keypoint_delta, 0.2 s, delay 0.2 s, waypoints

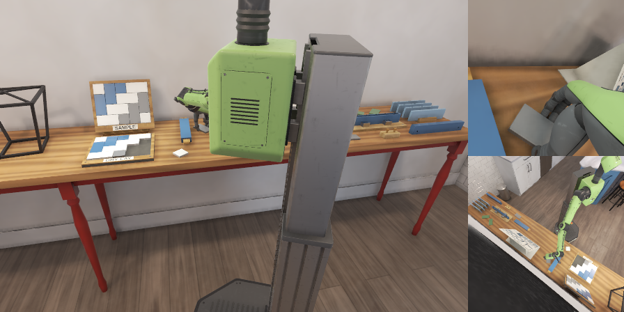R -155 614 1341, 0 100 1, 68 -1 74, 46, tips 15 17 124, 23 77 125, 6 77 125, -10 41 62. Base. Camera 628, 1 51 86, 100 -2 0

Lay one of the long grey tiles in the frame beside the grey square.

R500474486512502542493493517t501515497i500492499m500492498r500501496 B500500500
